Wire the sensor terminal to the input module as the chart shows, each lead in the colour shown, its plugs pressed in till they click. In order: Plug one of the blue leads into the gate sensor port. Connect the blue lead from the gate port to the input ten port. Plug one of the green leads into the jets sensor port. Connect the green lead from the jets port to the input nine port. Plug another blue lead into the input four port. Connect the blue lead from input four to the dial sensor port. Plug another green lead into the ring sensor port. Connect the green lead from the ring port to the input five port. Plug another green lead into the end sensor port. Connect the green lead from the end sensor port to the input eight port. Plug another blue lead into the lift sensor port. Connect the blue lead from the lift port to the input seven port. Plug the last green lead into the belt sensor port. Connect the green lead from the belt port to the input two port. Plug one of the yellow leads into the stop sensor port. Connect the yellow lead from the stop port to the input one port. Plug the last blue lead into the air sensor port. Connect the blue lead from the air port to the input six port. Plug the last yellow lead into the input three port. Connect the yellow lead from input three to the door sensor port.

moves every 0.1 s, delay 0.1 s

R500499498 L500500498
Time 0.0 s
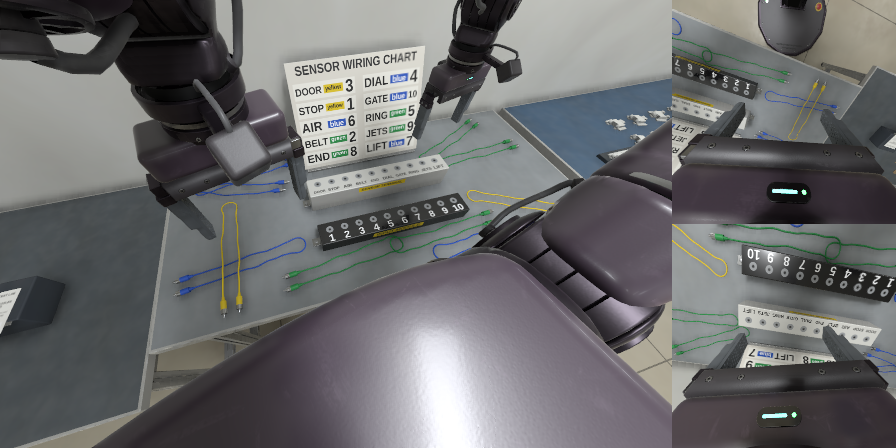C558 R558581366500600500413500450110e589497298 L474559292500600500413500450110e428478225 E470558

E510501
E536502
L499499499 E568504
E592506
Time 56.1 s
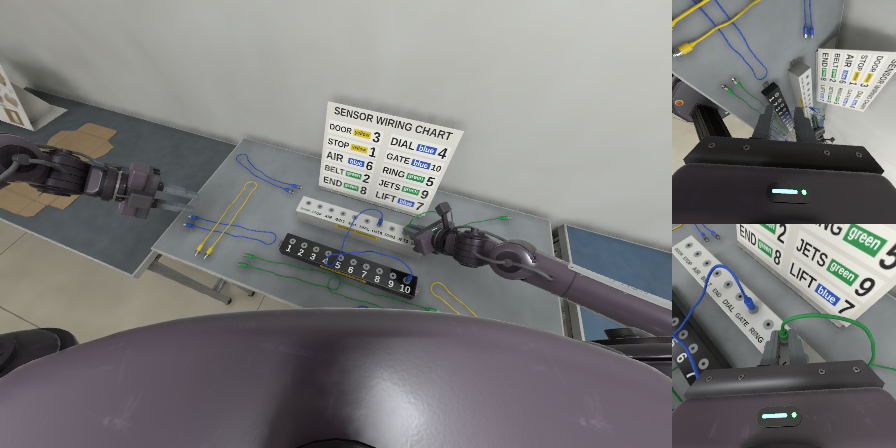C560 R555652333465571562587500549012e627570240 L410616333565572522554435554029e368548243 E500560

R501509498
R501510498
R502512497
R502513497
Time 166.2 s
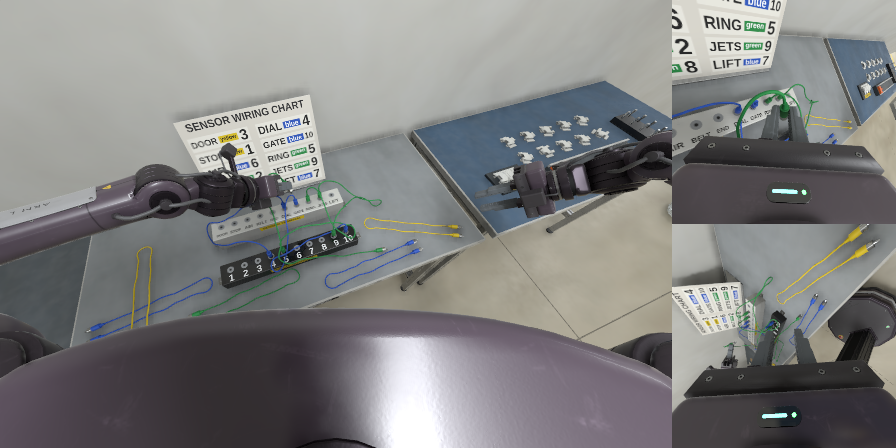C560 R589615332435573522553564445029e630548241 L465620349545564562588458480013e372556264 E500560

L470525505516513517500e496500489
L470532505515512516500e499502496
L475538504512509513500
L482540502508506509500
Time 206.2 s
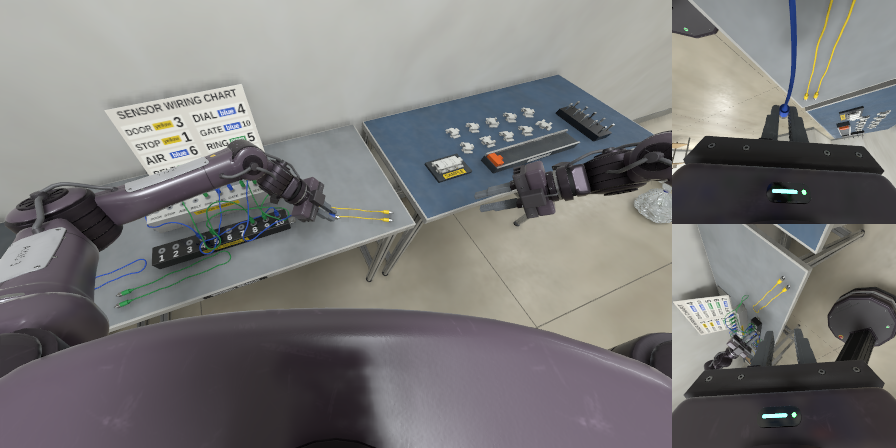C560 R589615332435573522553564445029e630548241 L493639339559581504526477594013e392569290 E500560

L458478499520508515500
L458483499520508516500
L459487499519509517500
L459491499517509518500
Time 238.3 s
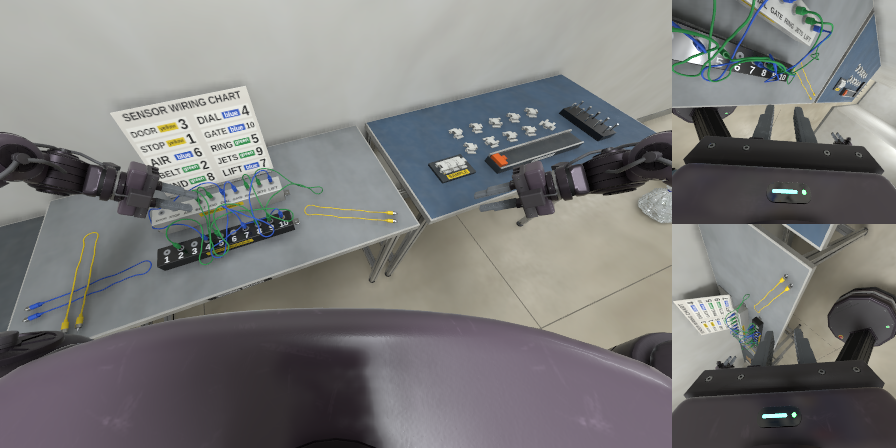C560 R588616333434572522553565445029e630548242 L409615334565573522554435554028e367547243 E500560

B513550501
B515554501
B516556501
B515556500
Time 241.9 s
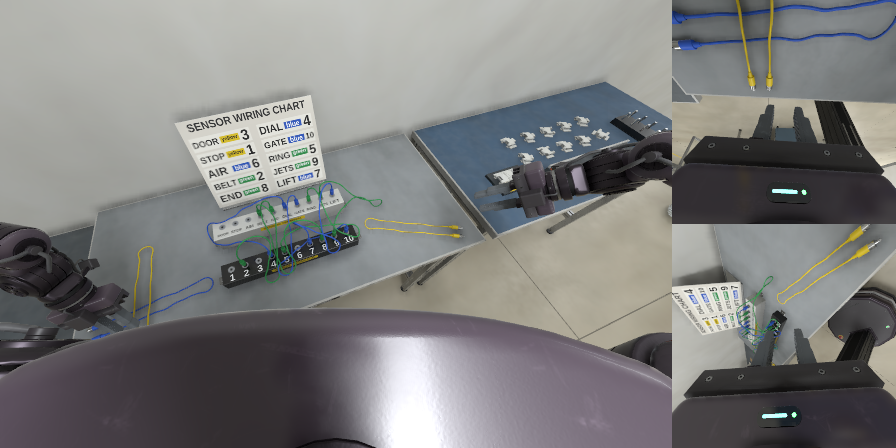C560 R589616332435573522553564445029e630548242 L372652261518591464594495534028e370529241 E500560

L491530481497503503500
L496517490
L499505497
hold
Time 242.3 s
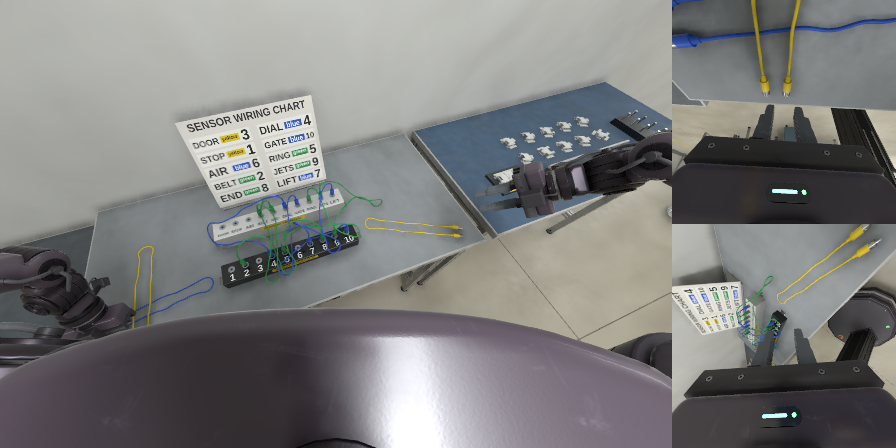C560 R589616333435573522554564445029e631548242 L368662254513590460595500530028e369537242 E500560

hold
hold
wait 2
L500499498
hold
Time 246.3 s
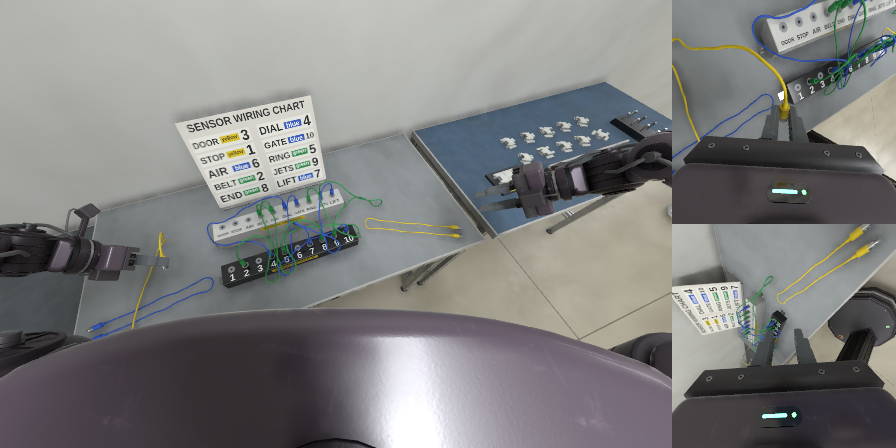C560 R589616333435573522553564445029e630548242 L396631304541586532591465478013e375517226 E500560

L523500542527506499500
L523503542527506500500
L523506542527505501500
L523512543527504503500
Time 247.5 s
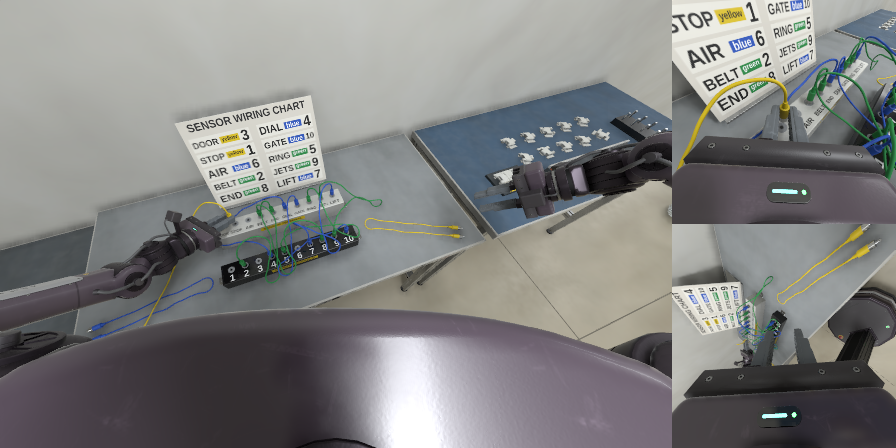C560 R589616332435573522553564445029e630548242 L418649343546542579586500450013e369559245 E500560

hold
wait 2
L499499500
hold
L499500499
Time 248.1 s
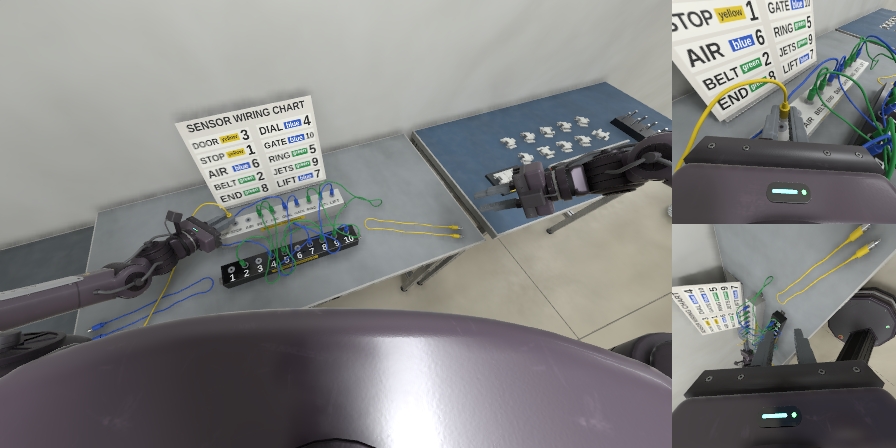C560 R589616332435573522553564445029e630548242 L418649343546542578587500450013e369559245 E500560

hold
hold
hold
L500504498498500501500
L500508498497500502500
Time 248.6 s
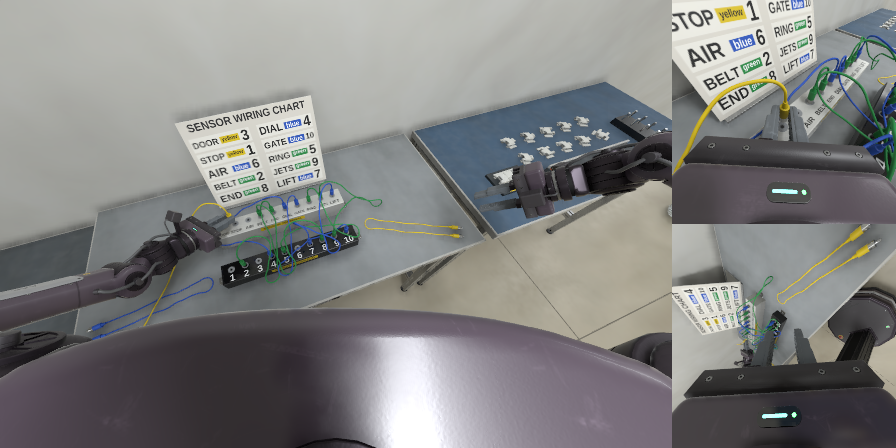C560 R589616332435573522553564445029e630548242 L417649343546542578587500450013e369559245 E500560

L499508499498500502500
L499506499
L500506498
L500507498
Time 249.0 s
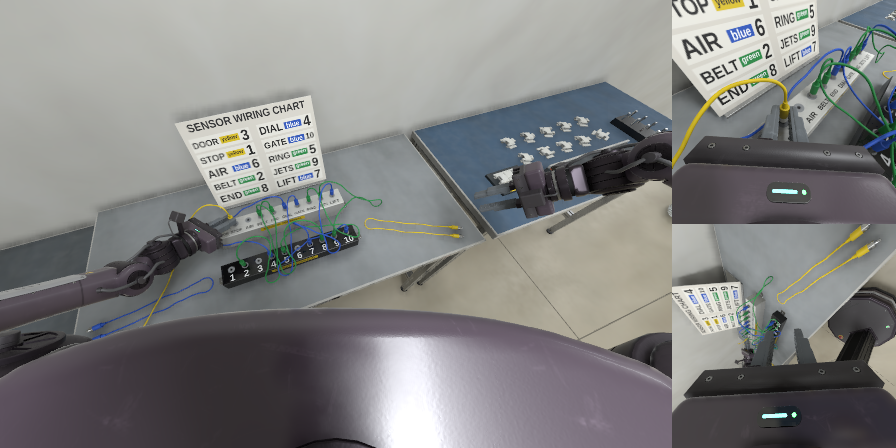C560 R589616332435573522553564445029e630548242 L417652343545545577586500450013e369561246 E500560

L499509497
L498510496
L498511496
L498513495
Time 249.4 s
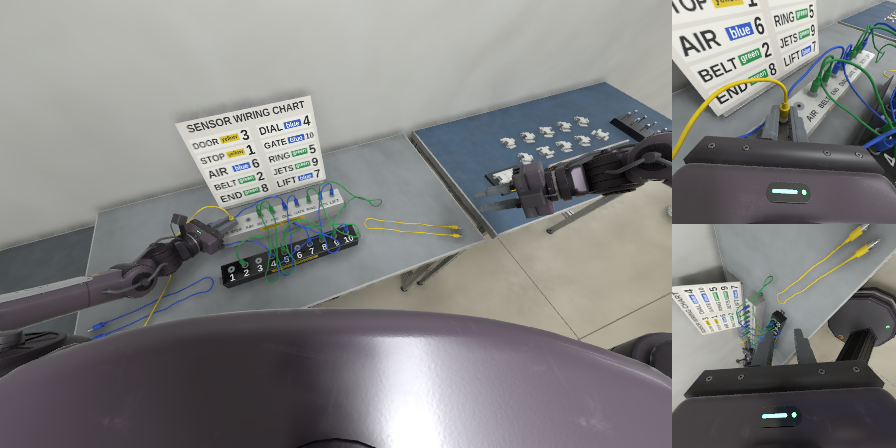C560 R589616333435573522553565445029e630548243 L417654344545543578586501450013e369563247 E500560

L497513495
hold
L498505496
L499501497
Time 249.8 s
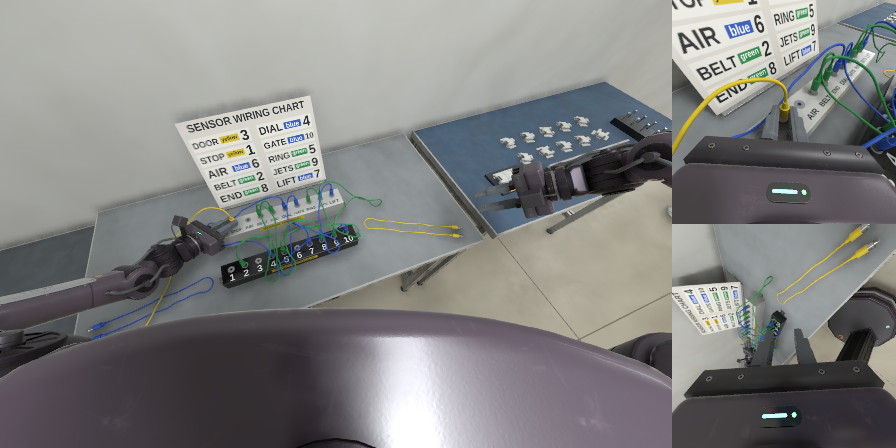C560 R589616333435573522553564445029e630548243 L417655343545543578586501450013e369563247 E500560

L499500498
hold
hold
hold
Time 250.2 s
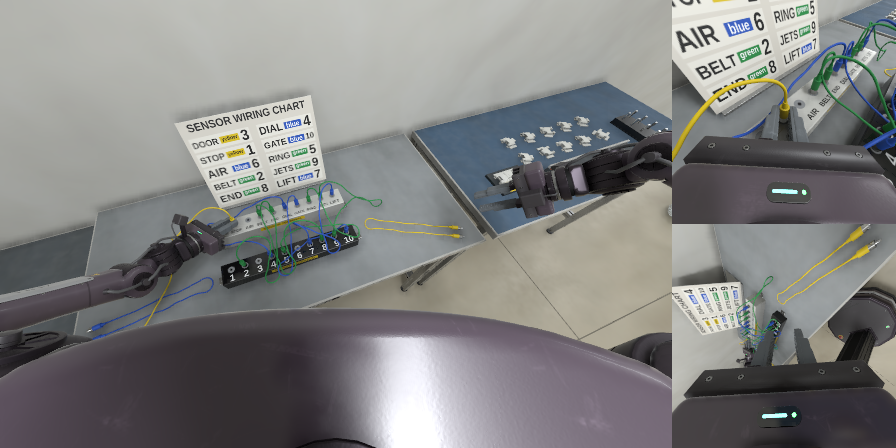C560 R589616332435573522553564445029e630548242 L417655343545545577586500450013e370563246 E500560

L499500497500500500515
hold
hold
hold
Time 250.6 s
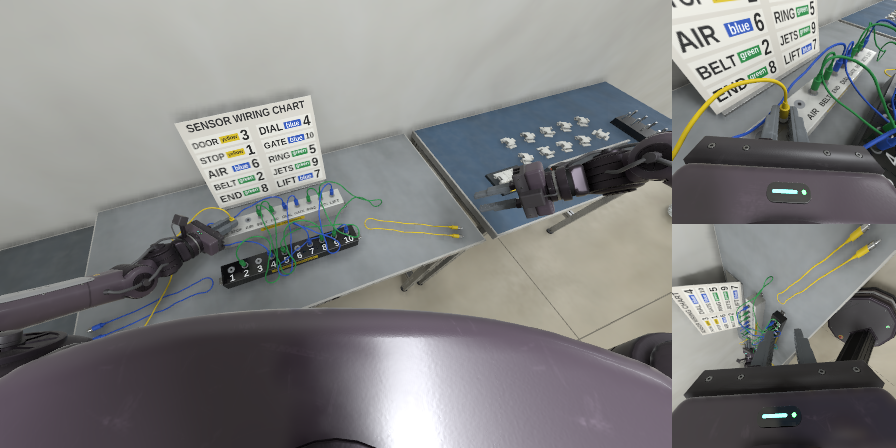C560 R589616332435573522553564445029e630548242 L417655343545545577586500450020e369563246 E500560

L499497497
L494489489
L488479479499500500500
L485468474498500500500
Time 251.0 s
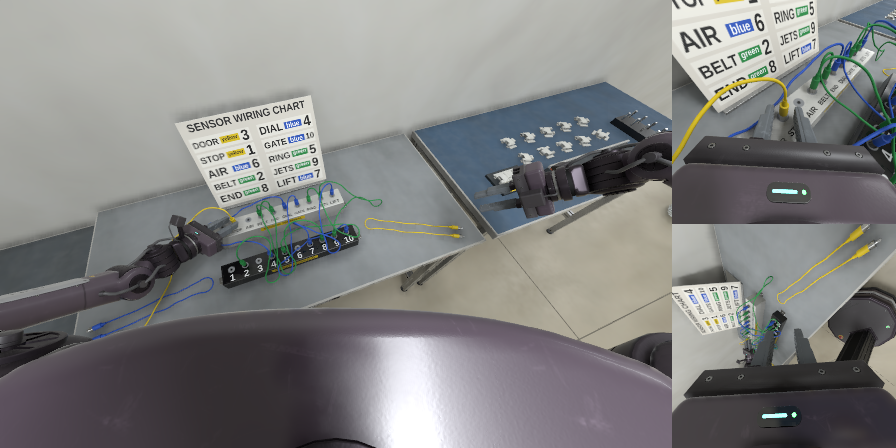C560 R589616332435573522553564445029e630548242 L416653341545545577586500450028e369560245 E500560

L485460473497500499500
L481460468491499498500
L477466462485499496500e509444471
L474473458479498495500
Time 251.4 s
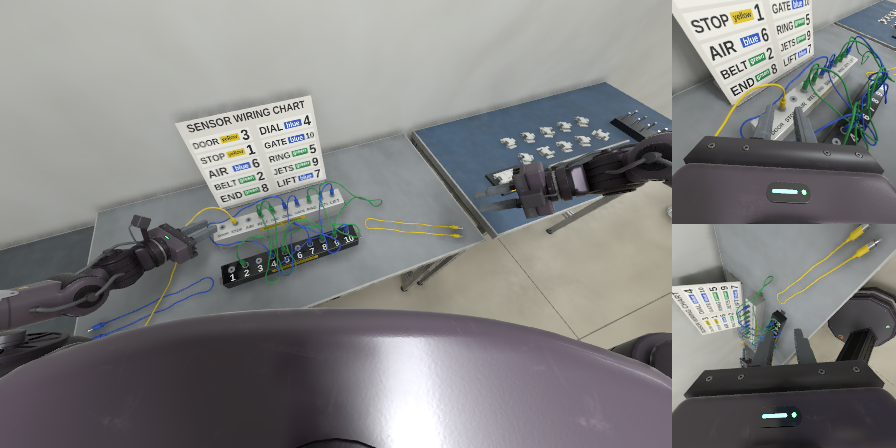C560 R589616332435573522553564445029e631548242 L409637328544551574587495451028e368538236 E500560

L473479456475496495500
L473485456474495496500
L473491457474494497500
L474495458473493498500
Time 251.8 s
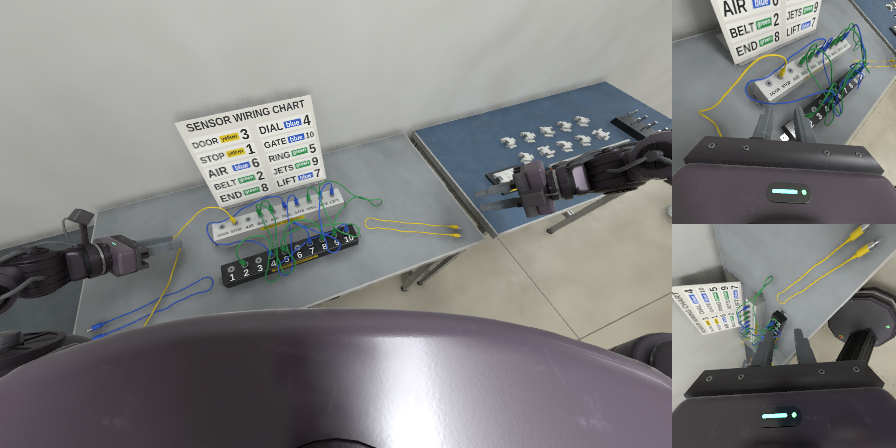C560 R589615333435573522553564445029e630548242 L397627310545570555589474462028e376516226 E500560

L474498459473493500500
L474500460474492501500
L475502461474491502500
L475505461474491503500
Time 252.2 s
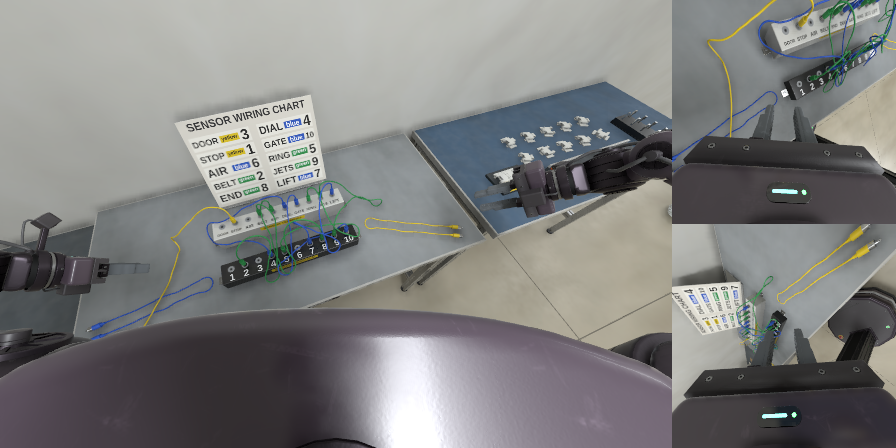C560 R589615333435573522553564445029e630548242 L386626292540587528592463485028e382505226 E500560

L475508461475490505500
L475511461476490506500
L475514461476490507500
L476518461476490509500
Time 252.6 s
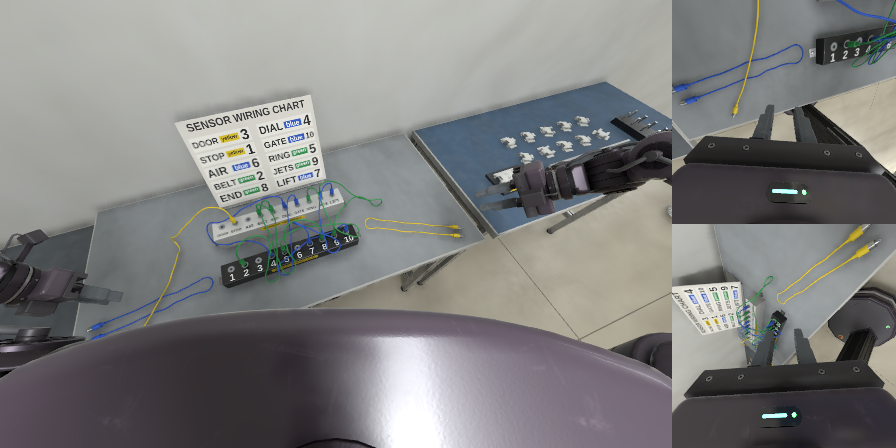C560 R589615333435573522553564445029e630548242 L375629275532595499594469513028e383502235 E500560

L476523462477490510500
L478532464480491510500
L480539467483493510500
L486541477489495507500
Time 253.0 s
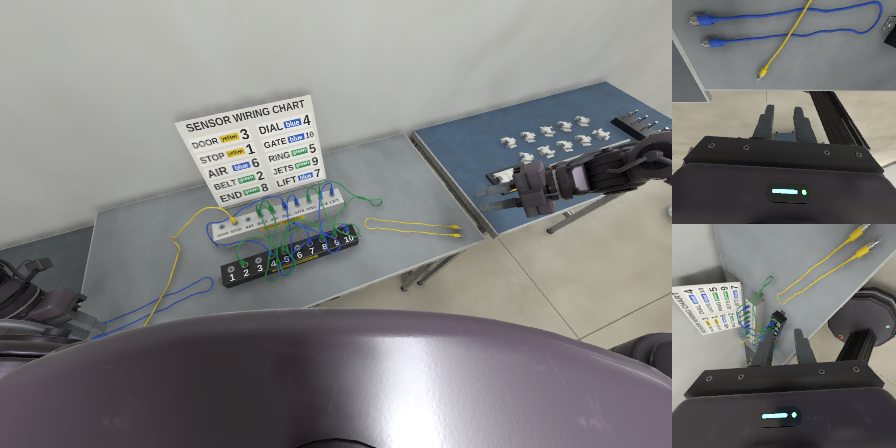C560 R589615333435573522553564445029e630548242 L364640259521593470593490535028e378510247 E500560

L493536487495498503500
L497521494
hold
hold
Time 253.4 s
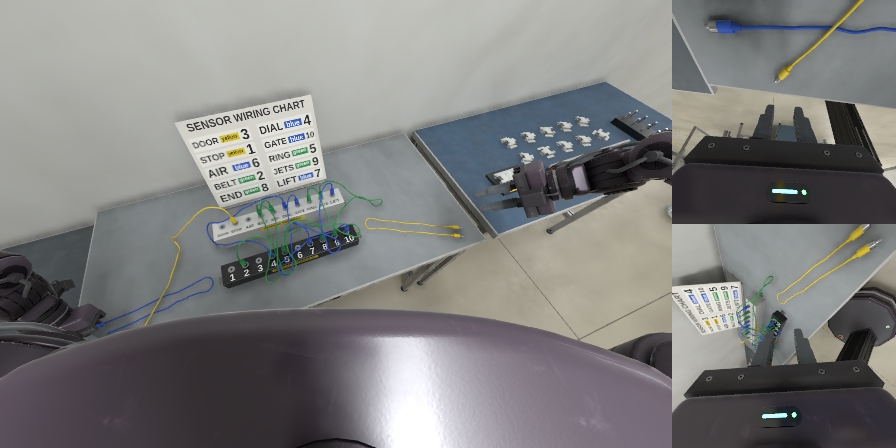C560 R589615332435573522554564445029e631548242 L360654252517590461592500540028e373524250 E500560

hold
L501500499
hold
hold
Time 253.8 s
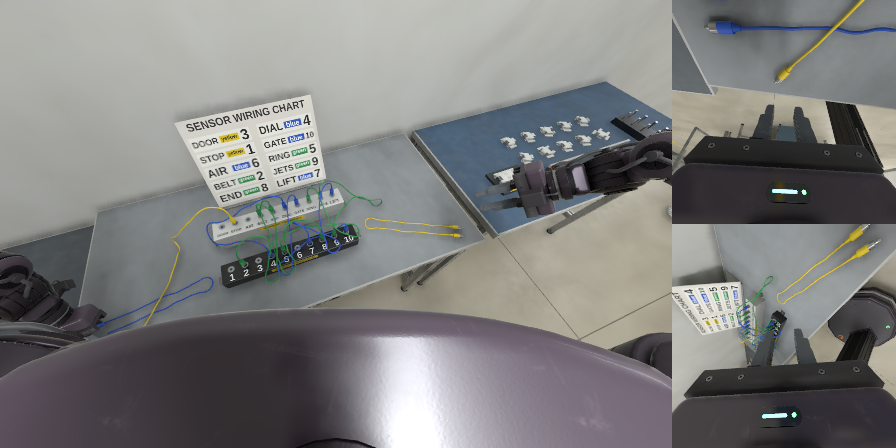C560 R589615333435573522553564445029e630548242 L360654252516591461592500539028e372524250 E500560

L501500499
L501500499
hold
hold
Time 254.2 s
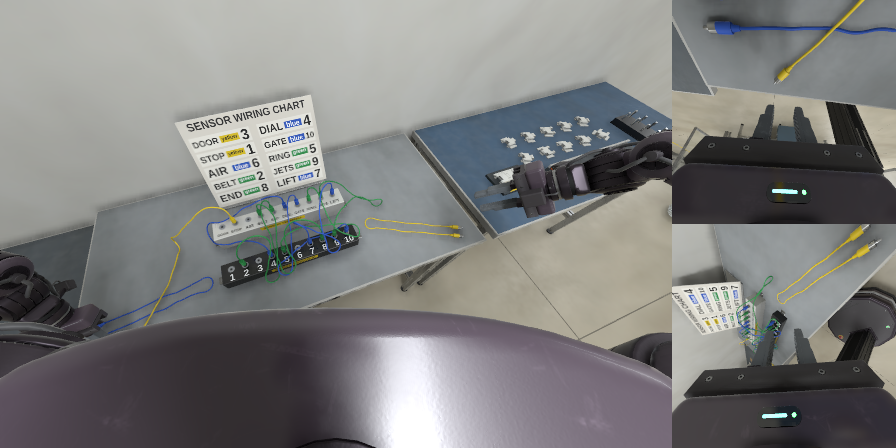C560 R589615333435573522553564445029e631548242 L360655252517591461592500539028e372524250 E500560

L499505499500507500496
L499510499500514500500
L499512500500516500500
L498512500500516500500
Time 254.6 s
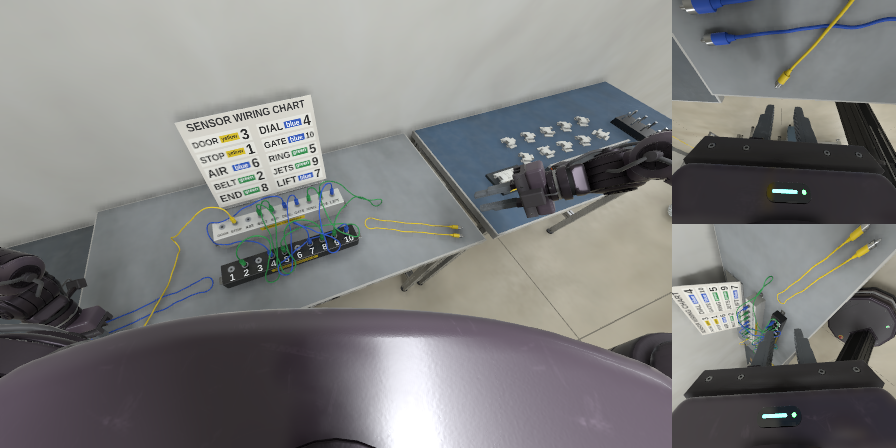C560 R589615333435573522553564445029e631548242 L360658252511591459596500526028e372526251 E500560

L498512499500516500500
L499512499501516500500
L498511500501516501500e497512498
L498511500500516501500
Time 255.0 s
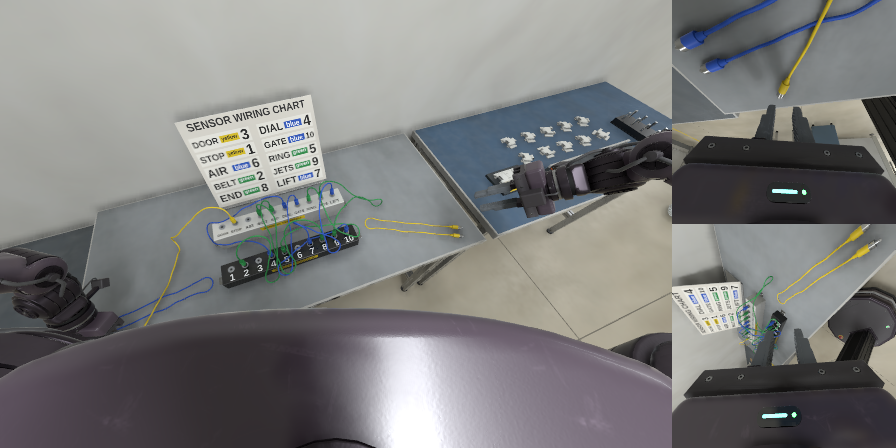C560 R589615332435573522553564445029e630548242 L359664252499591458600500499024e370533251 E500560

L498512499500516500500
L499512499500515500500
L499511500500509500500
L500510499
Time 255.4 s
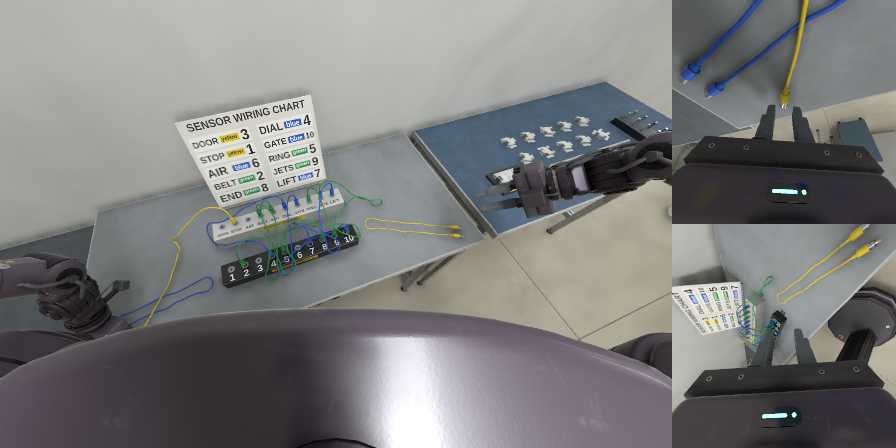C560 R589615332435573522553564445029e630548242 L358669252491591458598500479024e370537251 E500560

L500509499
L500508499
L500508499
L500507499
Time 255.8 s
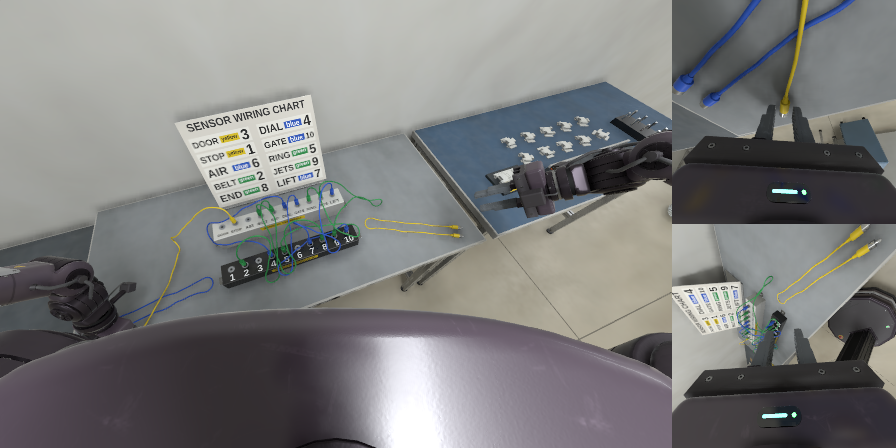C560 R589615332435573522553564445029e631548242 L358673253491591459598500478024e369543248 E500560

L501504499
L500502499
hold
hold
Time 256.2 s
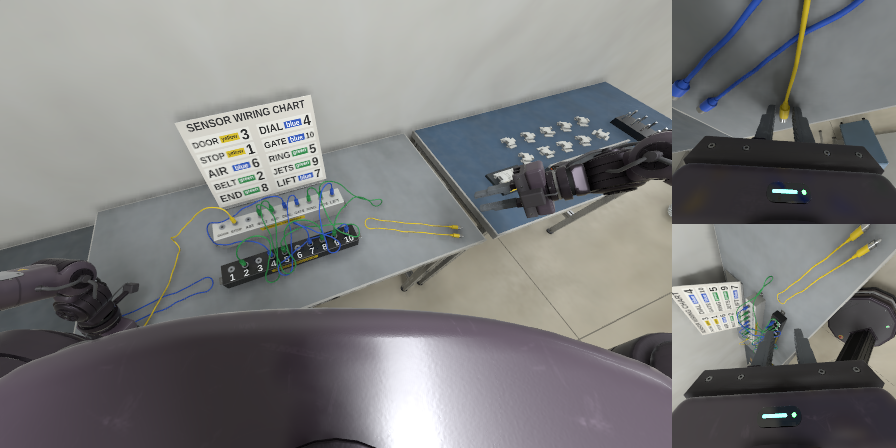C560 R589615333435573522553564445029e630548242 L358675253491591459598500478024e368547245 E500560

hold
L500500499500500500476
hold
hold
hold
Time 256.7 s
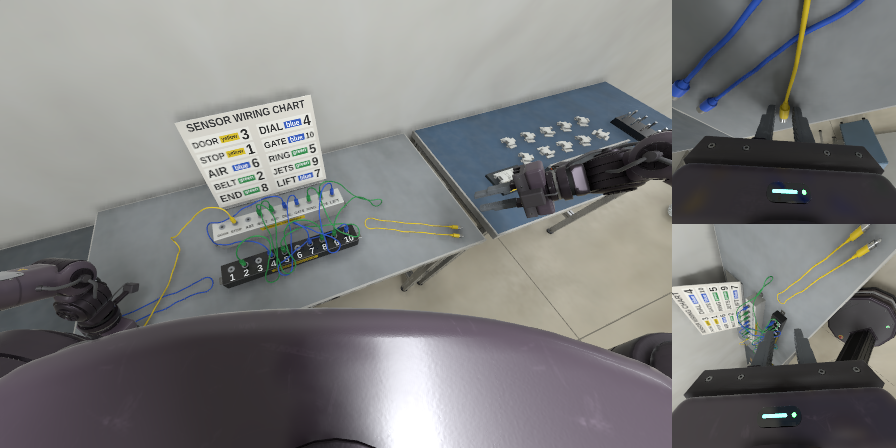C560 R589615333435573522553564445029e630548242 L358675253491590458598500478024e368547245 E500560

hold
hold
hold
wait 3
L500485501
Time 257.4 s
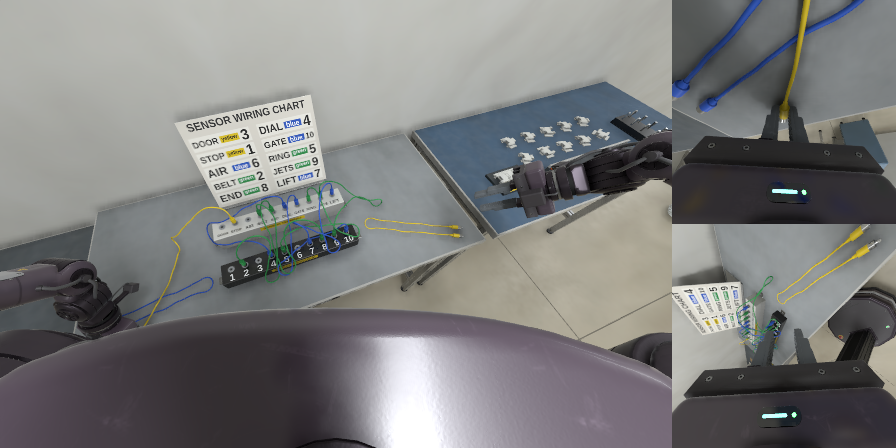C560 R589615333435573522553564445029e630548242 L358675253491590458598500478013e368547245 E500560

L501468504501501500500
L503456510502501499500
L505450516503500498500
L507450522505500496500
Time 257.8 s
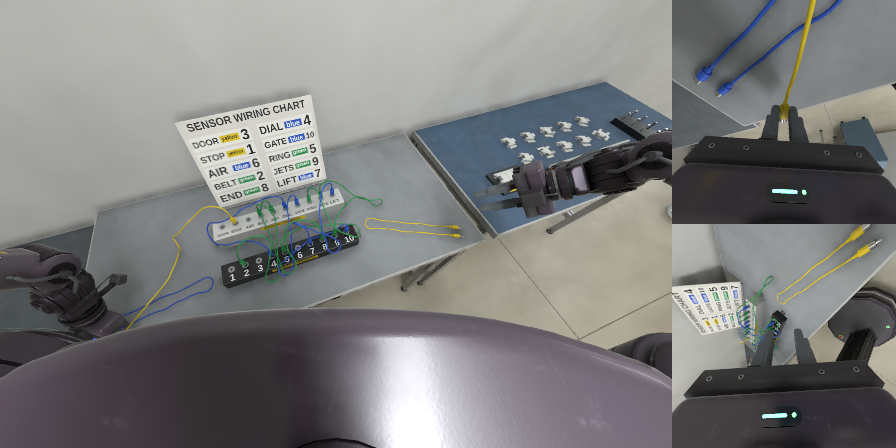C560 R589615333435573522554564445029e631548242 L359660256491591461597500477013e371531253 E500560

L509453527508501495500
L512457532511501493500
L514461536513502492500
L517465538515503491500
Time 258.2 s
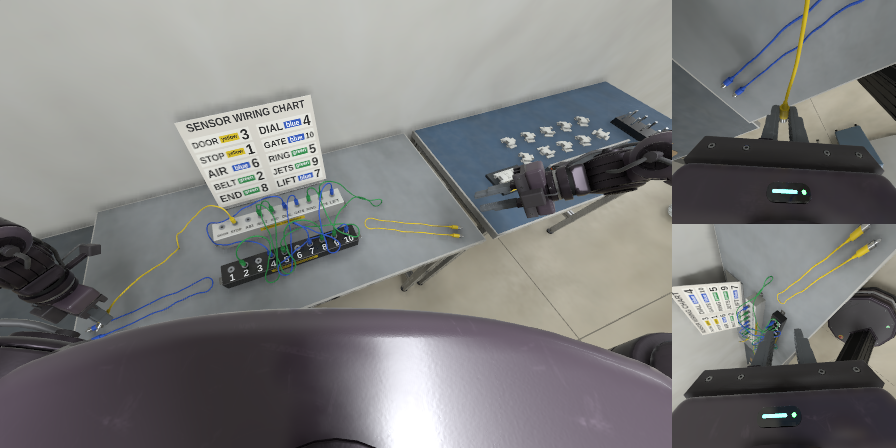C560 R589615332435573522553564445029e630548242 L364638272500597476597494475013e381506250 E500560

L520468540518503489500
L523473540520503489500
L526478540522503489500
L528484536524504489500
